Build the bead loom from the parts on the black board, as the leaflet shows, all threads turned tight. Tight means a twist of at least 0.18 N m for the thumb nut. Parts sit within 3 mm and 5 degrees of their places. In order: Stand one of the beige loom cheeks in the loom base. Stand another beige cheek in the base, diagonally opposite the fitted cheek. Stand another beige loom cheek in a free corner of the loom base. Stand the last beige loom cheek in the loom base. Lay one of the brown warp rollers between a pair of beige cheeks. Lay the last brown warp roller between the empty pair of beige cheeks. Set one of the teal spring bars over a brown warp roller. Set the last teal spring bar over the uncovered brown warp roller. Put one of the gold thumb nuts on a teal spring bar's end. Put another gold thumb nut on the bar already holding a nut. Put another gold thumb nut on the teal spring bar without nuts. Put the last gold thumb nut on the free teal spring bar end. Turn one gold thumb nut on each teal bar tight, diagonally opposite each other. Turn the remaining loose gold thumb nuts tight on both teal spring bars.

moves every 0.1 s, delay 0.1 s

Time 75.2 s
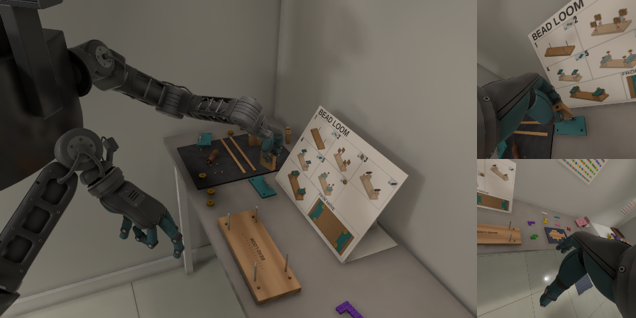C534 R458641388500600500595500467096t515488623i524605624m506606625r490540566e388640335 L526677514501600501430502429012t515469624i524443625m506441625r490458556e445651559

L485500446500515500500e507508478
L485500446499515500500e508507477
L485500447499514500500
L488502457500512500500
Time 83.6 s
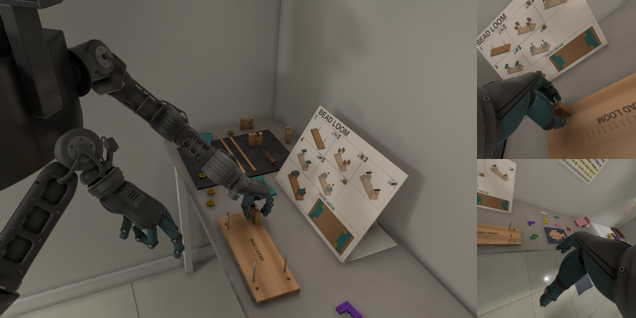C534 R458641388500600500595500467096t515488623i524605624m506606625r490540566e387640335 L515701477503600501410503457035t515478624i524428625m507429625r490459563e443662544

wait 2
Lr500501501
L500498500
L500490500
L500480500e507494503
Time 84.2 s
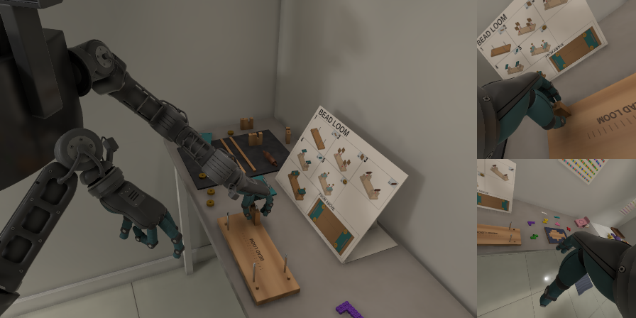C534 R458641388500600500595500467096t515488623i524605624m506606625r490540566e387640335 L515701477503600501410503457034t515478624i524428625m507429625r490460566e443662544

L500469500
L500462501
L500460500
L500463500
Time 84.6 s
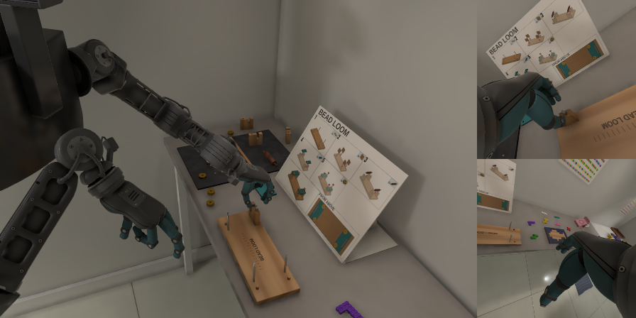C534 R458641388500600500595500467096t515488623i524605624m506606625r490540566e387640335 L514685477503600501410503457034t515478624i524428625m507429625r490460566e447659544

L500470500
L500480500
L500490500
hold
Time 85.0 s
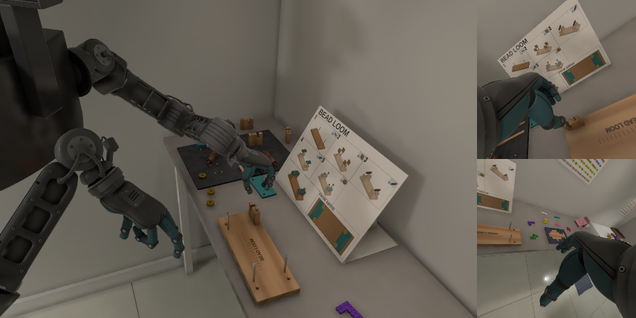C534 R458641388500600500595500467096t515488623i524605624m506606625r490540566e387640335 L514676477503600501410503457034t515478624i524428625m507429625r490460566e450657543

hold
hold
B497497505
B490491519
B481484537
